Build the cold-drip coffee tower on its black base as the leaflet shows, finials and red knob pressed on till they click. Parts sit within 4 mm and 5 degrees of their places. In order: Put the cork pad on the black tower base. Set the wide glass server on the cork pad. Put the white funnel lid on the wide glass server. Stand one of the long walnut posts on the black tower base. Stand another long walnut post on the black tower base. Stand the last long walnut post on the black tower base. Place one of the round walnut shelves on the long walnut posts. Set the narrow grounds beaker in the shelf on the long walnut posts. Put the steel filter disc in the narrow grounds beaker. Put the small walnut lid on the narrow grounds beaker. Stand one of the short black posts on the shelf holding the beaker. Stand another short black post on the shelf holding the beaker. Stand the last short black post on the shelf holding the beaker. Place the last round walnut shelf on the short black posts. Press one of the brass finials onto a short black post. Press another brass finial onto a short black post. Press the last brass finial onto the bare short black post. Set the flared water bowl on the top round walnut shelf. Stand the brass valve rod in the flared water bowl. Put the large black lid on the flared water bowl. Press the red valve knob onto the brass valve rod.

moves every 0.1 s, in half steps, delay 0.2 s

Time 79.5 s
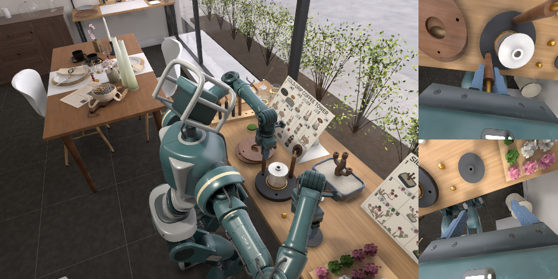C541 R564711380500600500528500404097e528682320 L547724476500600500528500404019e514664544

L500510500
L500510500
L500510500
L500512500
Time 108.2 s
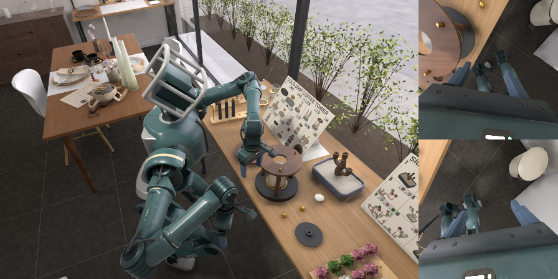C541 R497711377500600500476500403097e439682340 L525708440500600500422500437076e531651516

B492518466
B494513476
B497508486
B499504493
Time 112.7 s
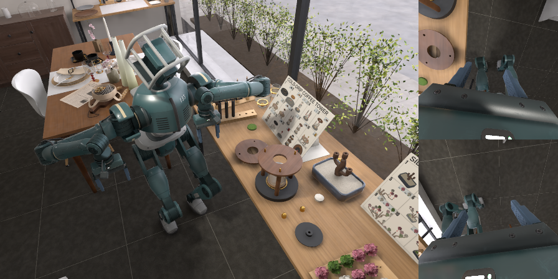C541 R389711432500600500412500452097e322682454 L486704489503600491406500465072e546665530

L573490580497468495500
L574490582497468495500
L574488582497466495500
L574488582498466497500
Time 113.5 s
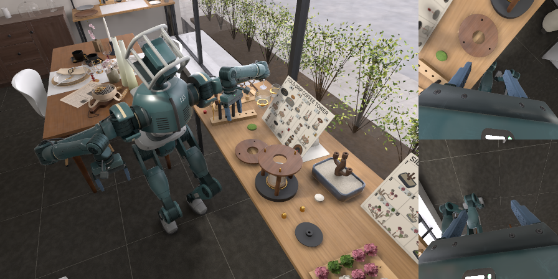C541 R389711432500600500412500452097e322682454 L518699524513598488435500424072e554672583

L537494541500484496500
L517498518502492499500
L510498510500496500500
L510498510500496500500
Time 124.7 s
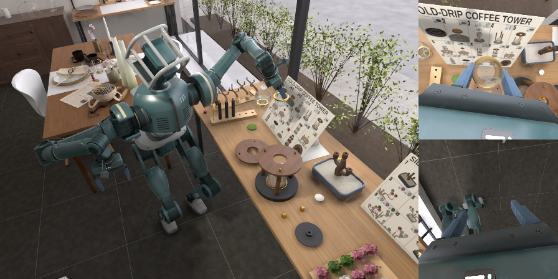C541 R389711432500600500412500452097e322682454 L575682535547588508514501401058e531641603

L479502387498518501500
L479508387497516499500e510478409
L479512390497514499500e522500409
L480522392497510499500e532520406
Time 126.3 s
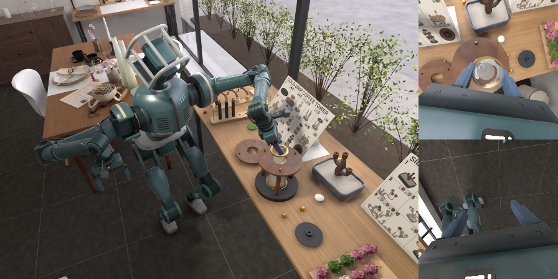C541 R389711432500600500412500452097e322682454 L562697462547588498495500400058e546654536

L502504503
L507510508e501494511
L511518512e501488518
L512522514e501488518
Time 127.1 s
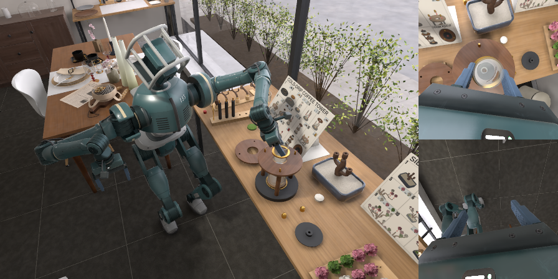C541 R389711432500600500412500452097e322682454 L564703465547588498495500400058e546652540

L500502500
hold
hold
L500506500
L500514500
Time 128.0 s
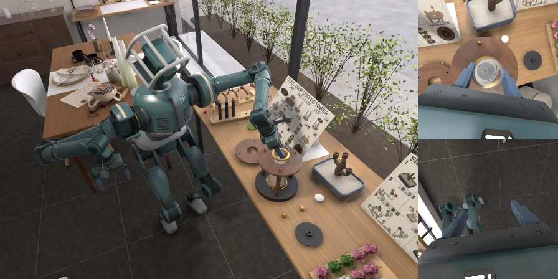C541 R389711432500600500412500452097e322682454 L564707465547588498495500400058e546653540

L500516500
L500508500
hold
hold
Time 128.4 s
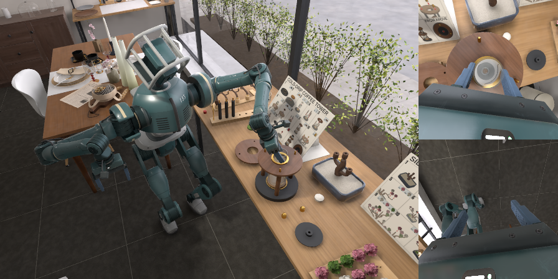C541 R389711432500600500412500452097e322682454 L564713465547588498495500400058e547654539

L500504500500500500514
L500504500500500500510
hold
hold
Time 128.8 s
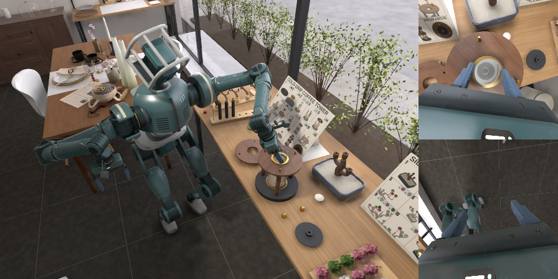C541 R389711432500600500412500452097e322682454 L564713465547588497495500400065e547654539

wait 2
L500490500
L500476500
L500454500e498490504
L501440506500498500460
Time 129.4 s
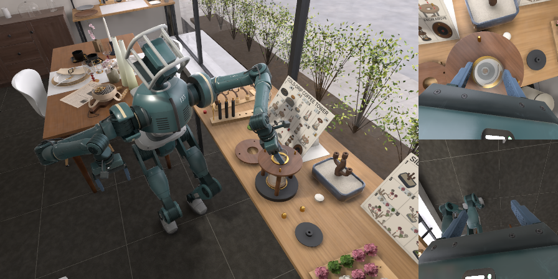C541 R389711432500600500412500452097e322682454 L564713465547588498495500400068e547654539

L502440524500496500460
L503448546501492502460
L507468577500486504468
L511486600501482506500e514488584
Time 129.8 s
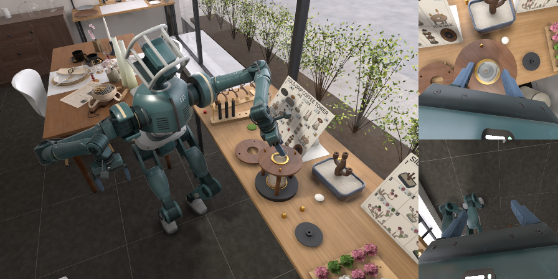C541 R389711432500600500412500452097e322682454 L564701467547588498496500400058e546651542

L512496613501480506500e512496594
L510500614501478506500e507500597
L510502614500478507500e501506598
L510500614500478507500e502522600
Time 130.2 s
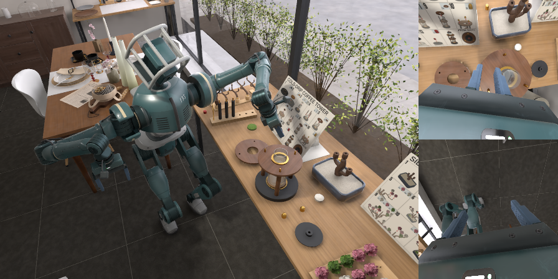C541 R389711432500600500412500452097e322682454 L566697487543590503508500400026e548648559

L511500616500480504500
L511500616500480504500
L511500616500478507500
L510500610500478507500
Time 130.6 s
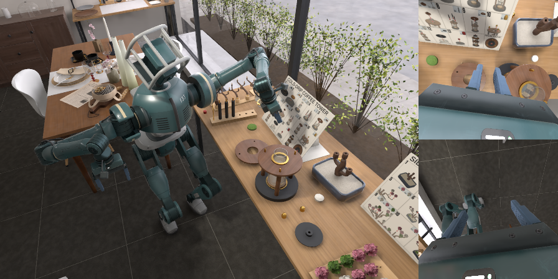C541 R389711432500600500412500452097e322682454 L567697512538592508523499403026e549653581

L508500578500484504500
L504500544501490502500
L502500531503494501500
L503500530501494502500e493514520
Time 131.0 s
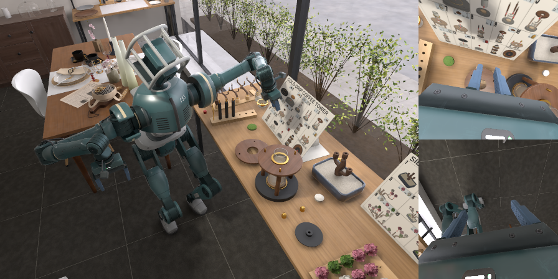C541 R389711432500600500412500452097e322682454 L568697533532594511536499407026e547667598

L504498532500494500500e490508522
L503498530500494500500e488504523
L502500531501494502500e486502524
L502500531499494503500e484500525
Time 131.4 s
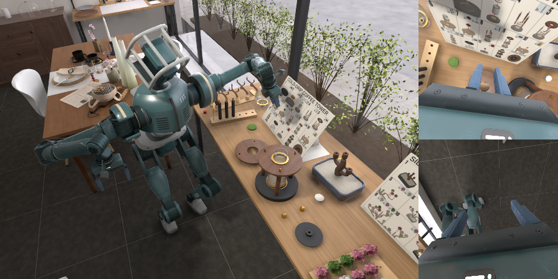C541 R389711432500600500412500452097e322682454 L569697540531594513540500408026e546670602

L503500533498494501500e483502526
L503500533498494501500e481500527
L503500533501492502500e481496527
L502500531501492502500e478486526
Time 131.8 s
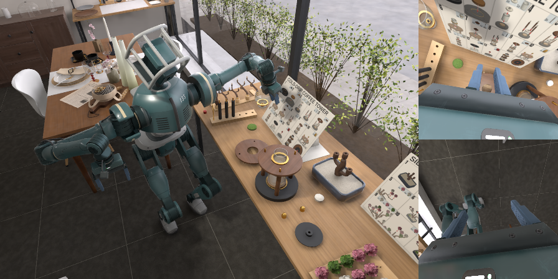C541 R389711432500600500412500452097e322682454 L569697546529595513543500410026e542671608

L502502531499494503500e470474529
L502500531499496503500e465468532
L502500531499494503500e465466527
L504500551499490503500e439446539
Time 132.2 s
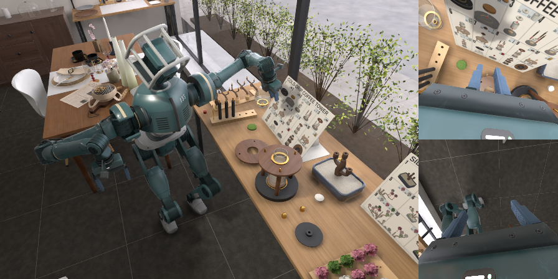C541 R389711432500600500412500452097e322682454 L569697552527595514547500412026e537668614

L505500585498486504500e411438553
L505502605498484504500
L506508612498484504500
L507518609498490504500
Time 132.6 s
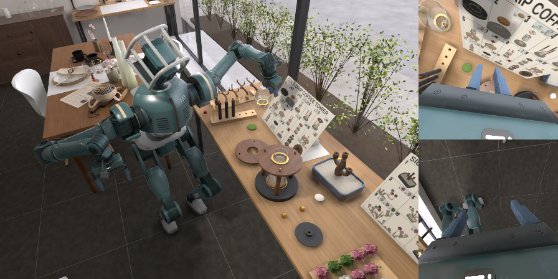C541 R389711432500600500412500452097e322682454 L570698564524596516554500416026e524658623

L508526606e430512538
L508532606500498500500e438524533
L509534605e444524527
L509534605
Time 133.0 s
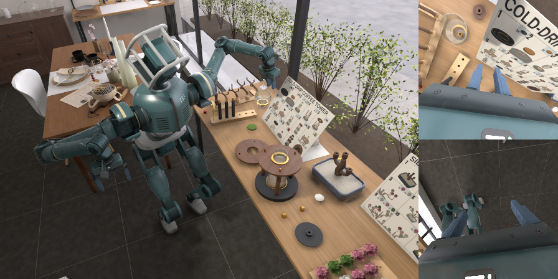C541 R389711432500600500412500452097e322682454 L572701588521597515560500420026e506657632

L508534606
L507532604
L508532603
L509534605
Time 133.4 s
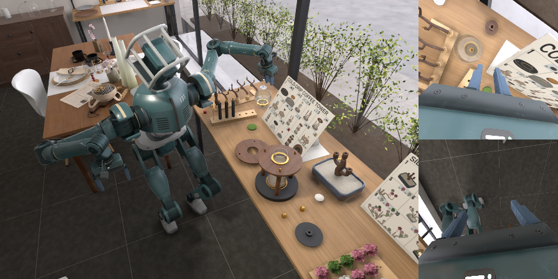C541 R389711432500600500412500452097e322682454 L573709612521597515560499420026e494661637

L509534605501500502500e486524508
L508534603
L508534603
L508534603
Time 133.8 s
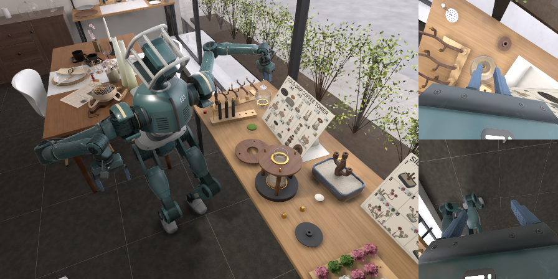C541 R389711432500600500412500452097e322682454 L575717635521597515560500420026e489665639

L508534603
L509534605
L511534604
L512534601
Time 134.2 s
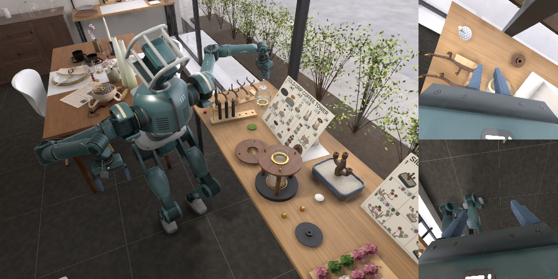C541 R389711432500600500412500452097e322682454 L577724658520597515560500420026e490670640

L509532596
L508526578
L507516553
L506508527500500500500
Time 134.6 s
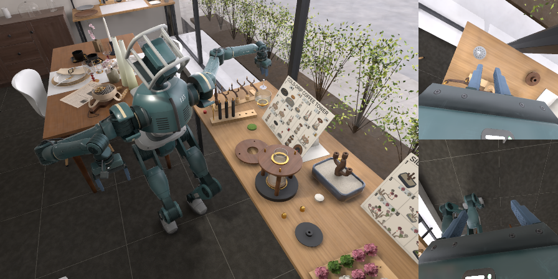C541 R389711432500600500412500452097e322682454 L578732680521597515560500420026e498676639

L503502510
hold
hold
hold
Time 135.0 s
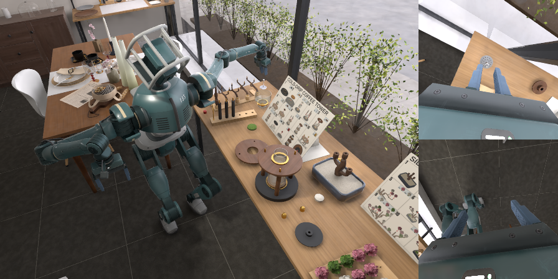C541 R389711432500600500412500452097e322682454 L579734688521597515560500420026e505679637

L500502500
L500508500
L501518502
L504534502
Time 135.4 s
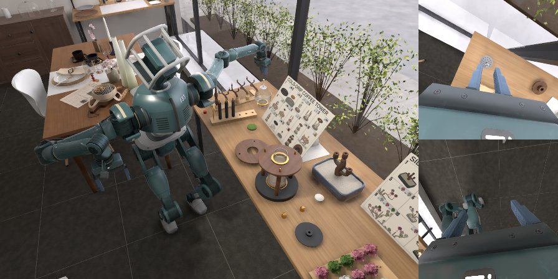C541 R389711432500600500412500452097e322682454 L579735688521597516560500420026e505679637

L504546502
L501550502
L501544502
L500530500
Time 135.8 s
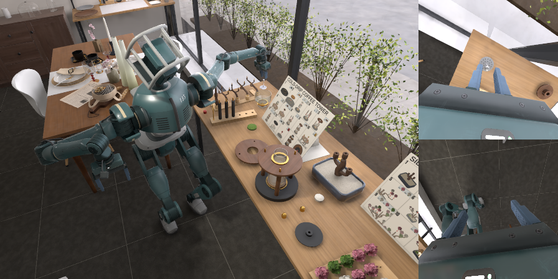C541 R389711432500600500412500452097e322682454 L580742688521597516560500420026e506682637

L500516500
hold
hold
hold
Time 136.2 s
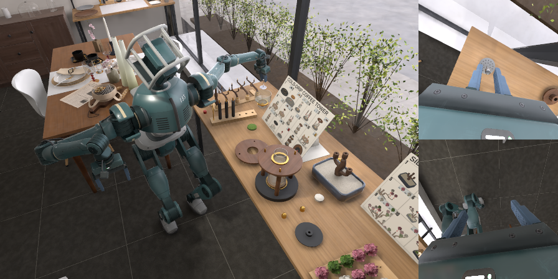C541 R389711432500600500412500452097e322682454 L580748689521597516560500420026e507686637

L500500500500498500483
hold
L500500500500500500500
hold
L500500500500500500497
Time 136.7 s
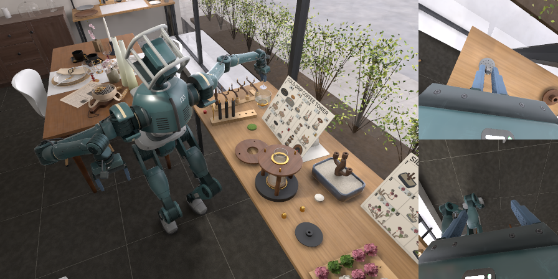C541 R389711432500600500412500452097e322682454 L580748689521597516561500421012e507686637

L500500500500500500497
L500500500500500500497
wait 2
L500492500
L501482497
L499462494500502500500
L499442487
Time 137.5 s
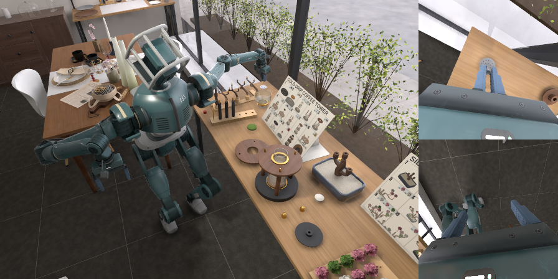C541 R389711432500600500412500452097e322682454 L580747688521597516561500420011e507686637

L498424471500504500500e473462509
L498412455500506500500
L496408449500508500500
L496408445500508500500
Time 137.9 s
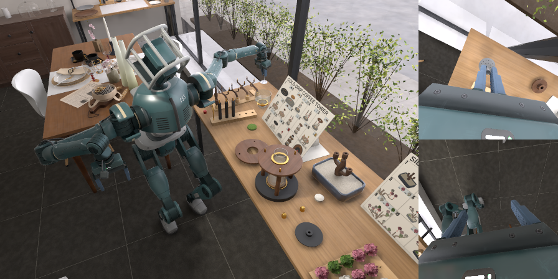C541 R389711432500600500412500452097e322682454 L579734684521597515559500419011e503679638

L497408442500508500500
L497408442500510500500e479460496
L495408443500510500500
L497408442498508501500
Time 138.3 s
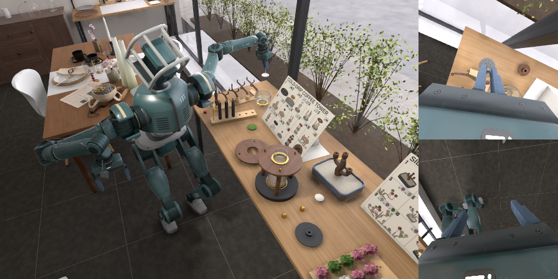C541 R389711432500600500412500452097e322682454 L579713672522597515553501415011e496668638

L496412440497508499500
L497420437499508498500
L495440427500510500500
L494462413500510500500e489486497
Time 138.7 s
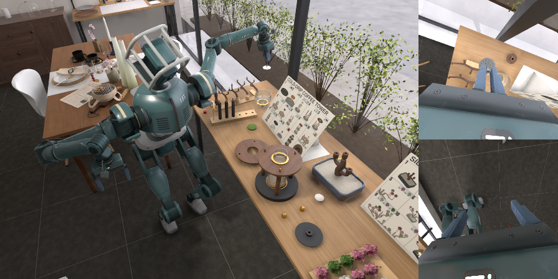C541 R389711432500600500412500452097e322682454 L578694659523596512548500412011e493659636

L494482404500508500500e494512506
L493494398498508501500e500516507
L494502393498508501500e503504501
L493502391500508500500e505494497
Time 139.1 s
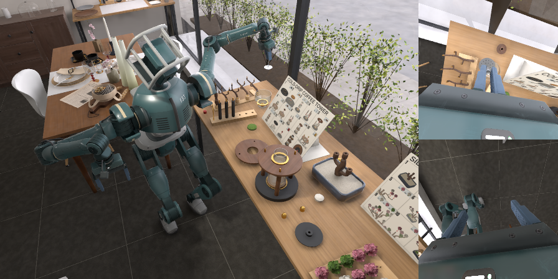C541 R389711432500600500412500452097e322682454 L576686639524596511542500409011e491655636

L492502389500510500500
L491502392498510501500
L494502393498508501500
L493500391497508499500
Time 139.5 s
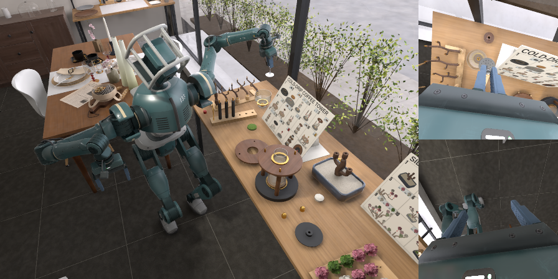C541 R389711432500600500412500452097e322682454 L575686616524596510536501407011e492655635

L493500391499510498500
L493502391500510500500
L494502393498508501500e555492475
L491500392498508501500e554484469
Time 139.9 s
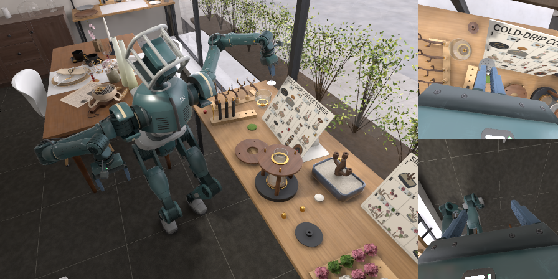C541 R389711432500600500412500452097e322682454 L573686592525596508529501404011e499651632

L491500392500510500500e553476460
L492500389499510498500
L493500391497510499500
L493500391498510501500
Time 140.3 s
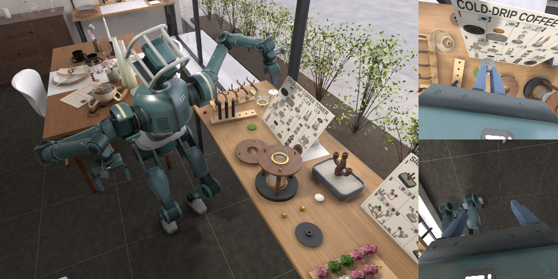C541 R389711432500600500412500452097e322682454 L571686568525596507523501403011e511647625

L492500389500510500500
L492500389500510500500
L492500389497510499500
L492500389497510499500e529460414
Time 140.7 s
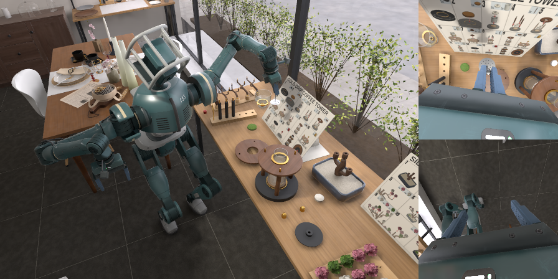C541 R389711432500600500412500452097e322682454 L570686544525597505517501401011e524642612

L492500389500510500500e524460408
L492500389500510500500
L491500388497510499500e516474403
L491500388497510499500e527498406
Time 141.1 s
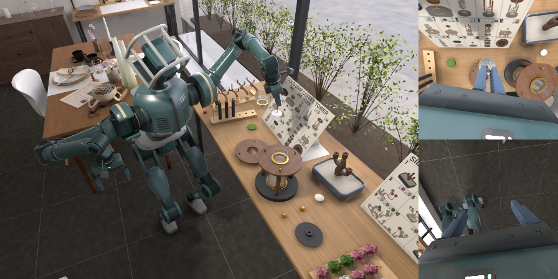C541 R389711432500600500412500452097e322682454 L568687521526597504510501401011e531633593

L491500388497510499500e532514406
L491500388497510499500e531522404
L489498389499510498500e525528403
L490500390500510500500e517532401
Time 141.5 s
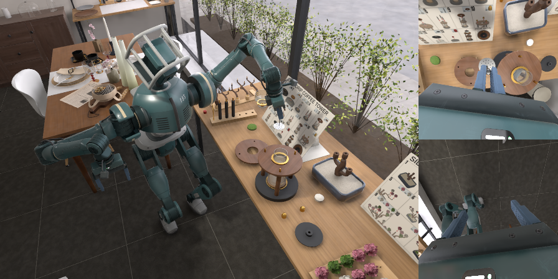C541 R389711432500600500412500452097e322682454 L566687497526597501504500400011e537631572

L492500397498508501500e505528405
L492500405497508499500e503532413
L492498426499508498500e511546431
L496500452e520558450
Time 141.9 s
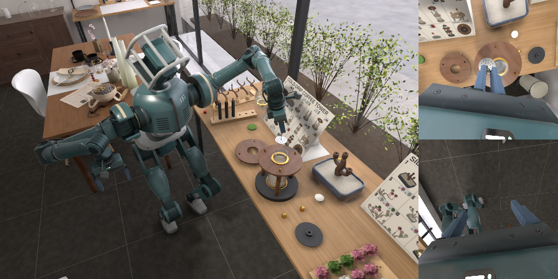C541 R389711432500600500412500452097e322682454 L565686474525597500498500400011e540638550

L499500478e516544475
hold
hold
hold
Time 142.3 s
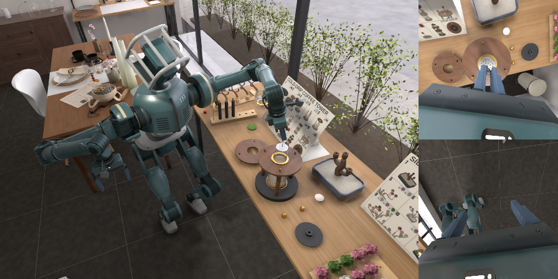C541 R389711432500600500412500452097e322682454 L564687466526597499495501400011e543648539

hold
L499506498498500501500
L498512497
L497518495
L495522496
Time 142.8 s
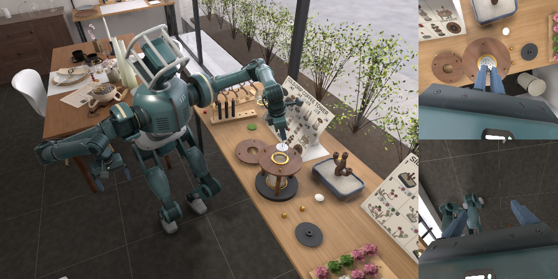C541 R389711432500600500412500452097e322682454 L564687466526597499495500400011e544648539

L496522498e499496503
L499518498e498492504
L499512498
hold
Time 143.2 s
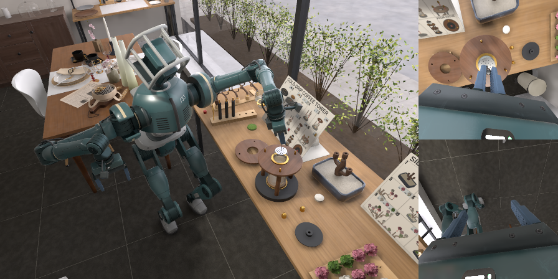C541 R389711432500600500412500452097e322682454 L563691465526597499496500400011e544649539

L500502500
hold
hold
L500506500
L500514500
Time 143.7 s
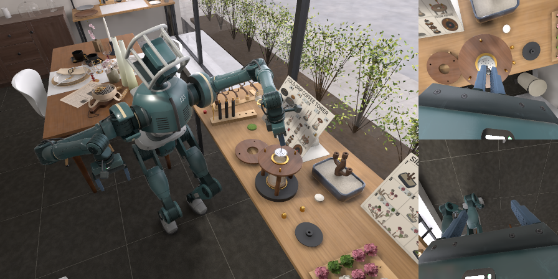C541 R389711432500600500412500452097e322682454 L563693465526597498495500400011e544648539

L500526500
L498536501
L498540501
L500542500
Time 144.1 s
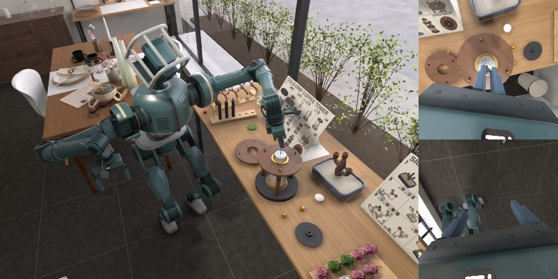C541 R389711432500600500412500452097e322682454 L563697465526597499496500400011e544649539

L500542500e510520501
L500538500
L500530500
L500522500
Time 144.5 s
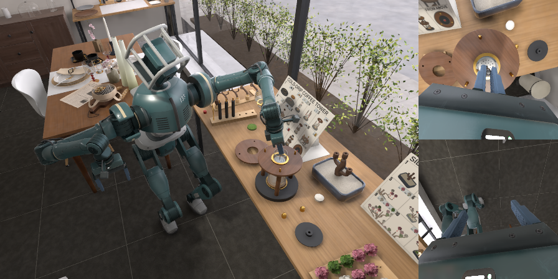C541 R389711432500600500412500452097e322682454 L563706465526597499496500400011e546652540

L500514500
L500508500
hold
hold
